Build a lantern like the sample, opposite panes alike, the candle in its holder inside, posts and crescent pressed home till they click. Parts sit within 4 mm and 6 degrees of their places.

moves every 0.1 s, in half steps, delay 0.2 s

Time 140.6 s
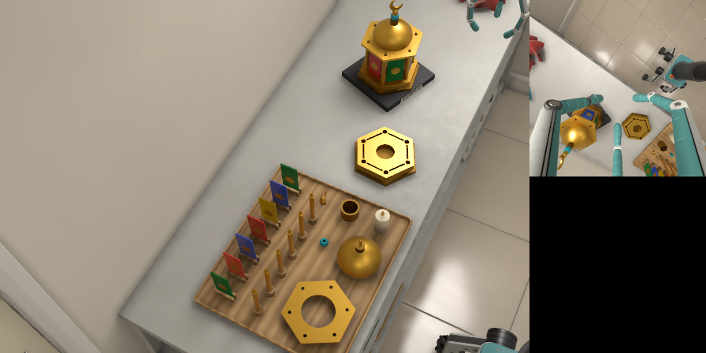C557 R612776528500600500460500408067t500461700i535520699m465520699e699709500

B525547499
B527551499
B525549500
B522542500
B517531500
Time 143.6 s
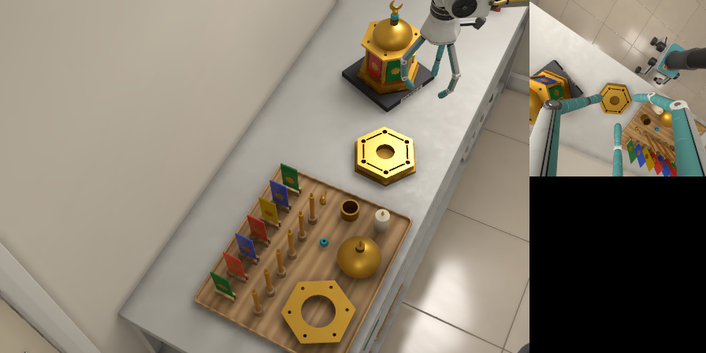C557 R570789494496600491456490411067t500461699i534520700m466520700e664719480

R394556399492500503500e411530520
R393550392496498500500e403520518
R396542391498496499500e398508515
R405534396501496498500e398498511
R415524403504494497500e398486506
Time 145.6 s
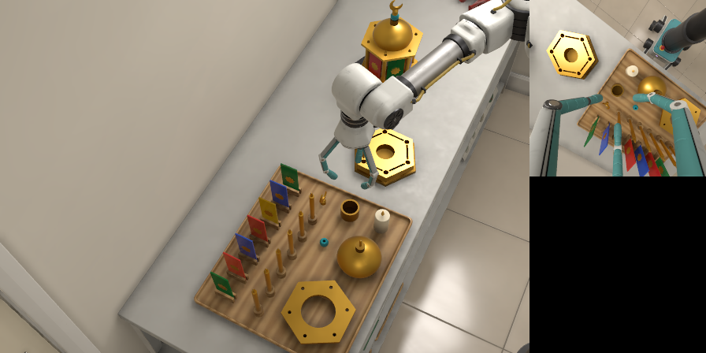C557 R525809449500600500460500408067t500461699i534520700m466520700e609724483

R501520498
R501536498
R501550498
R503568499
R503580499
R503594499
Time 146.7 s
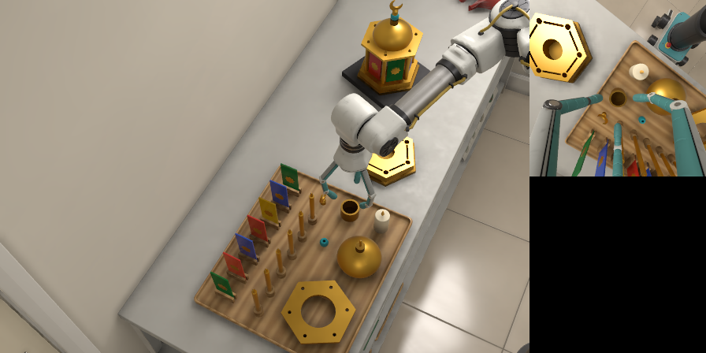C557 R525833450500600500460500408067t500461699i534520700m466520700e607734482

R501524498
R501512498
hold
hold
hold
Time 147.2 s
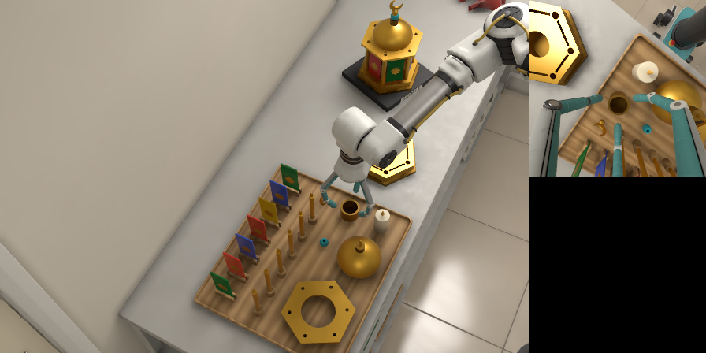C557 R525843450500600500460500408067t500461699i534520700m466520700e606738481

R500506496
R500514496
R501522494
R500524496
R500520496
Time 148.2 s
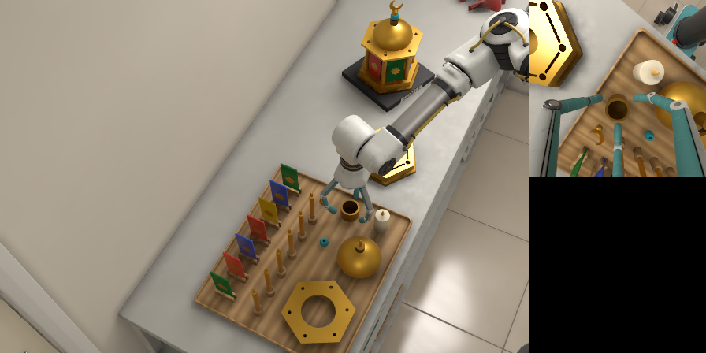C557 R525848450500600500460500408067t500461699i534520700m466520700e605741480

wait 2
Rt500505500i496497500m504497500
R499498497
Rt500505500i496497500m504497500
Rt500505500i495498500m505498500
Rt500505500i495498500m505498500
Rt500505500i495498500m505498500
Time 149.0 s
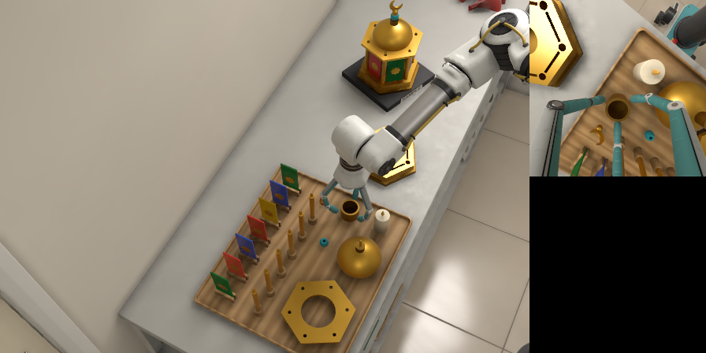C557 R525848450500600500460500408056t500466699i530517700m470517700e605741480

Rt500505500i495497500m505497500
Rt500505500i495497500m505497500
Rt500501500i499499500m501499500
Rt500506498i491495497m509495497
Rt500513496i483490494m517490494
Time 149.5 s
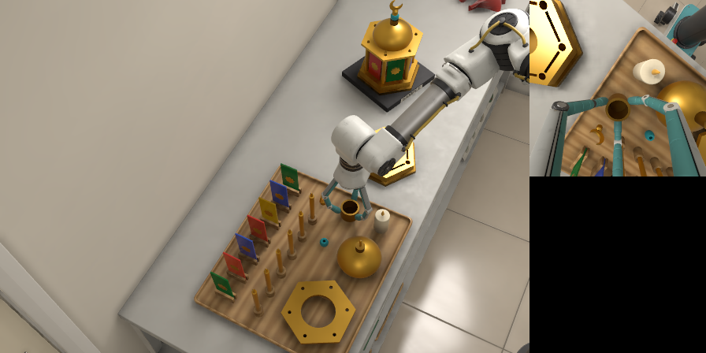C557 R525848450500600500460500408044t500473700i524514700m476514700e605741480

Rt500517495i478487492m522487492
Rm521488493
R502492496
R502486496
R501476498i480487493
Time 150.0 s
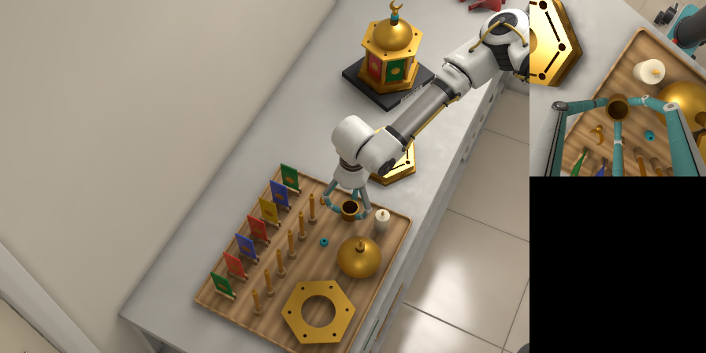C557 R525848450500600500460500408041t500474699i523514699m477514699e605741480

R504466505
R511454514
R522450531
R537450555
R551458576501500498500e569464519
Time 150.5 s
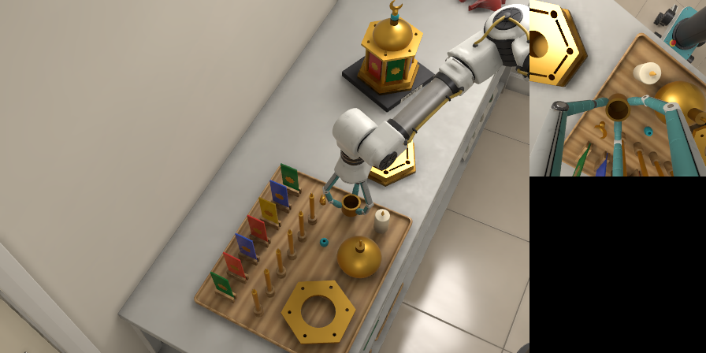C557 R526843451500600500460500408041t500474699i523514699m477514699e606739481

R561464592
R565470601
R569474607
R571480608
R571486608
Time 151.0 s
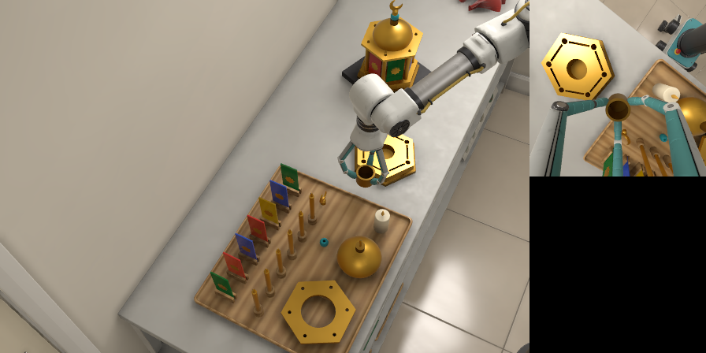C557 R538835471500600500460500408041t500474699i523514699m477514699e624732485

R565498598
R555512582
R538524558
R522528531
R510526512
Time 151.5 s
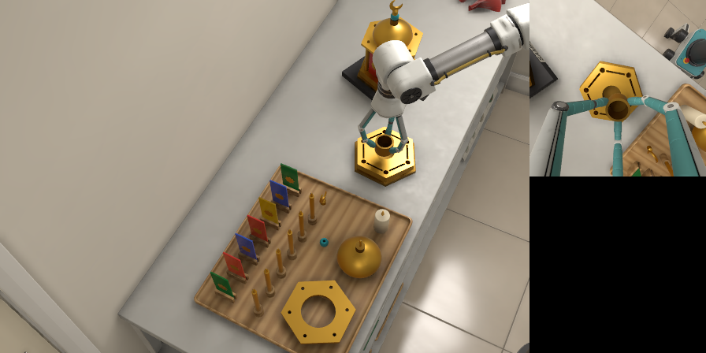C557 R551836491500600500460500408041t500474699i523514699m477514699e636730485

R504516502
R502508496
R500502496
hold
hold
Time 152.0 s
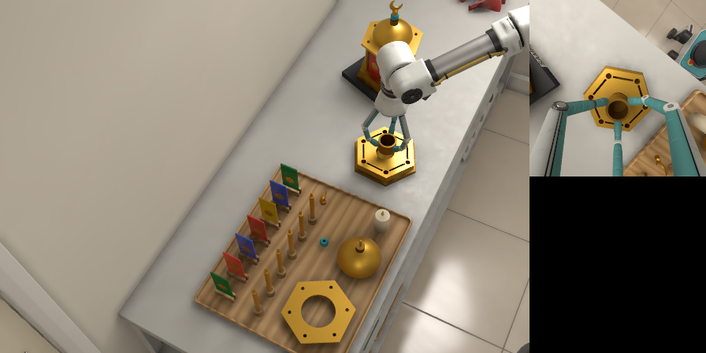C557 R552840493501600500460500408041t500474699i523514699m477514699e636731485

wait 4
R500500496
R500504496499500502500
R500506496
R502508496
R501506498
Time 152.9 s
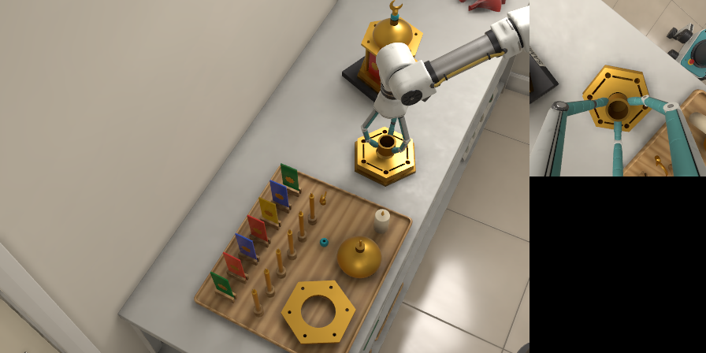C557 R551841493500600500460500408041t500474699i523514699m477514699e636732485

R501506498
R499506497
R502508496e493498501
hold
hold
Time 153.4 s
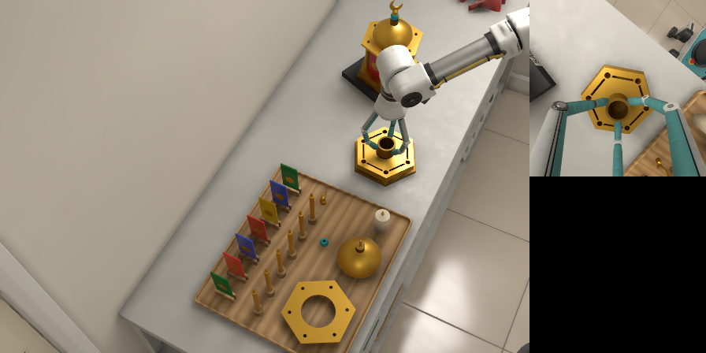C557 R551843493500600500460500408041t500474699i523514699m477514699e635732485

hold
hold
R501504498
R501512498
R502516496
R502514496
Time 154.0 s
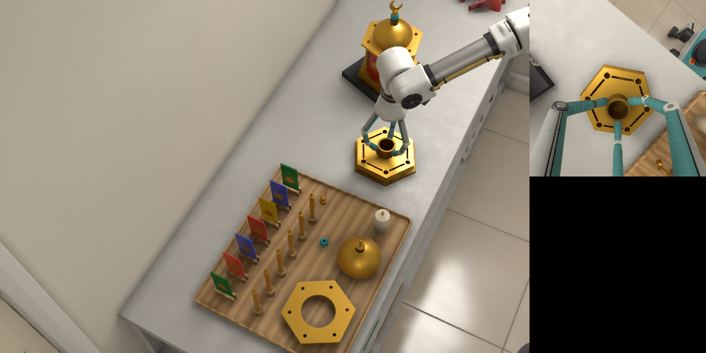C557 R551845493500600500460500408041t500474699i523514699m477514699e635732485

R502510496
hold
hold
R502498496
hold
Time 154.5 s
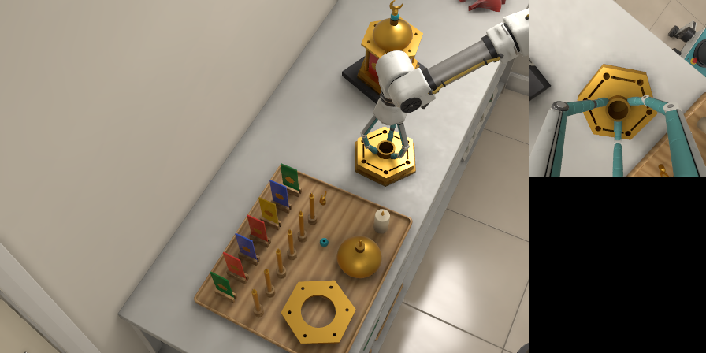C557 R551847493500600500460500408041t500474699i523514699m477514699e634733485

hold
Rt500507498i489494497m511494497
Rt500499500i500500501m500500501
Ri501500500m499500500
Rt500499500i501500500m499501500
Rt500498500i502501499m499501499
R499498497t500497500m498501500
Rt500492500i507504500m494504500
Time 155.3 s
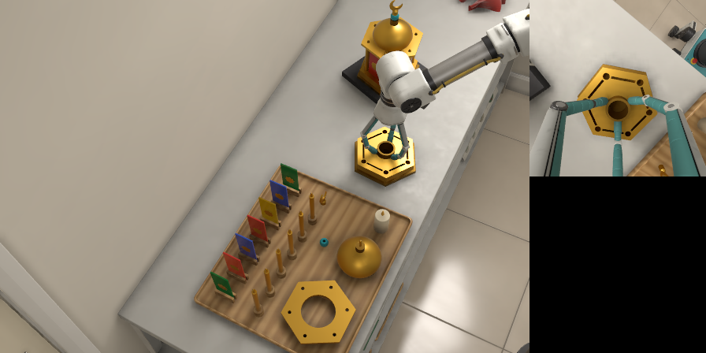C557 R552847493500600500460500408045t500472699i525515700m475515700e634733485

Rm494503500
hold
R502496496t500498501
R502490496
R502476496
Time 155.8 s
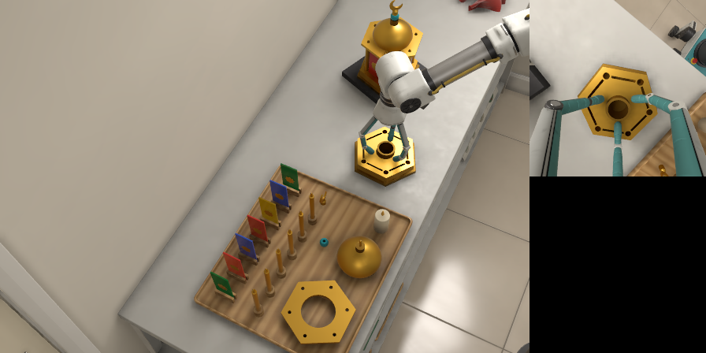C557 R551847493500600500460500408061t500464699i532519699m468518700e634733485

R500460491
R498444481
R494438459
R492438431
R488446404
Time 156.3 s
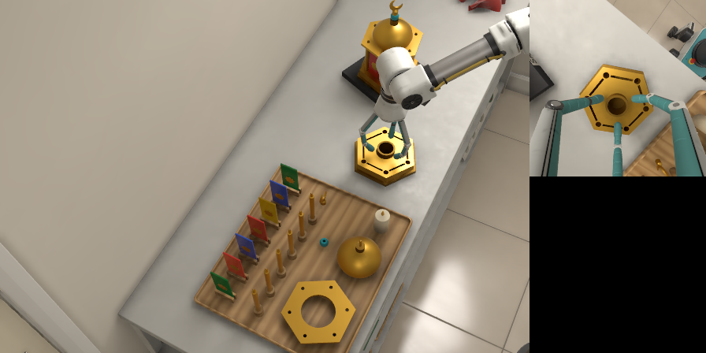C557 R551842492500600500460500408062t500462700i532519699m468519700e636731485

R484452382
R480456371e477494502
R481460365
R482466363
R483472361
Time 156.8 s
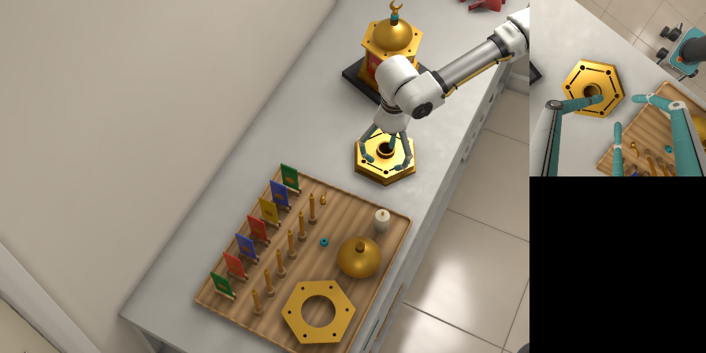C557 R548830470500600500460500408062t500462700i532519699m468519700e634729485

R482482372
R485498389
R490512419
R495524448
R499524475
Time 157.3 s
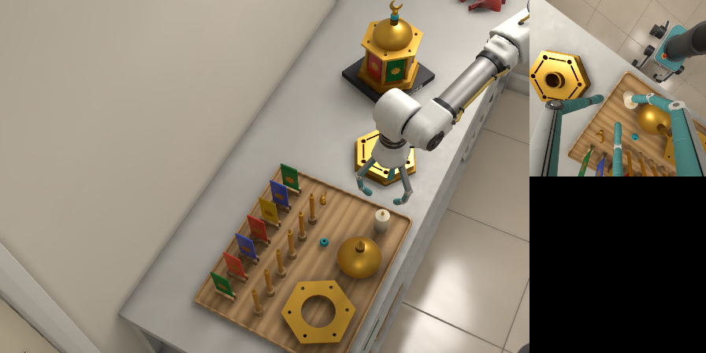C557 R544827444500600500460500408062t500462700i532519699m468519700e622732484

R501518489e498504499
R502510496e502494501
Re502494501
hold
hold
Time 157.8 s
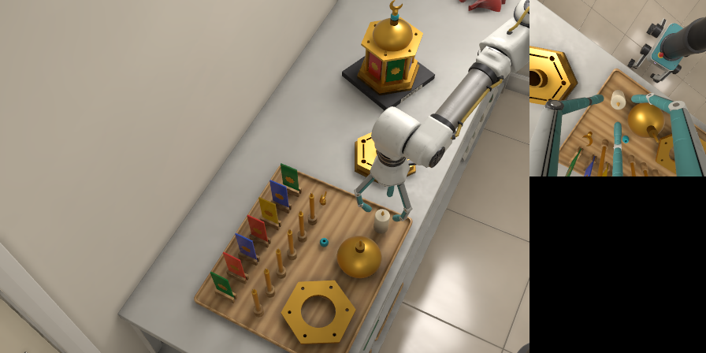C557 R544831440500600500460500408062t500462700i532519699m468519700e620733484

hold
hold
R500508496t500501500i499499500m501499500
R498518495t500506499i493496499m507496499
R496534494t500503500i498499500m502499500
R498542495t500505499i495497499m505497499
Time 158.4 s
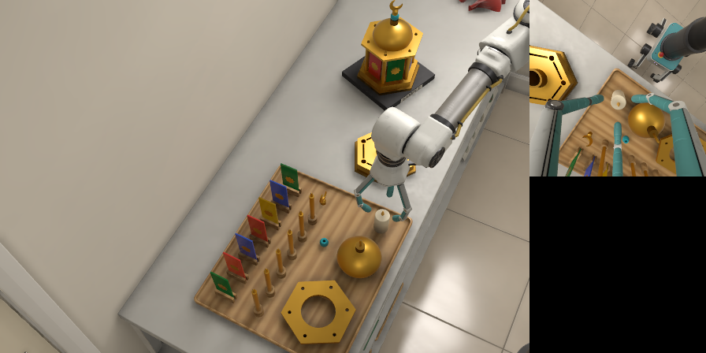C557 R544832440500600500460500408060t500463700i531518699m469518700e620734484

R501544494t500500501i501500500m499501500
R500536496t500499500
R502526496i502501501m498501501
R501516498
R501508498
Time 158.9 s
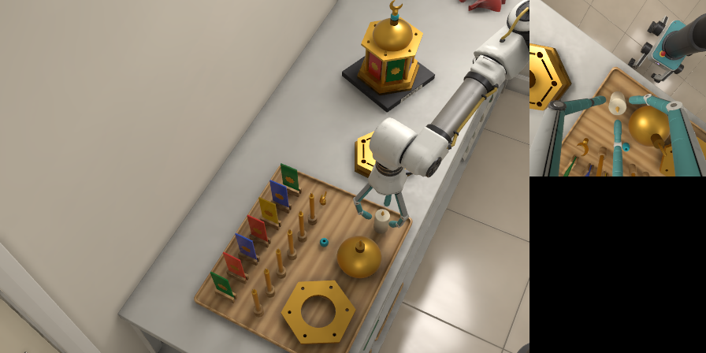C557 R543840439500600500460500408052t500467700i528516699m472516699e618737483

hold
hold
hold
Rt500502500i497498500m503498500
R502498496t500505500i495497500m505497500
hold
